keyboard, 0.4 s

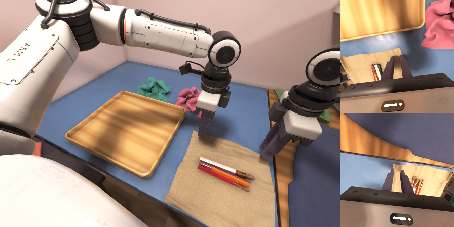R 278 356 231, 0 100 0, -42 0 -91, 23. L 110 358 312, 0 100 0, 42 0 91, 21. Base. Head 32 42. Camera 398, 0 67 74, 100 0 0

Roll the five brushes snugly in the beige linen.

R> f22 w1 L> d1 f21 w2
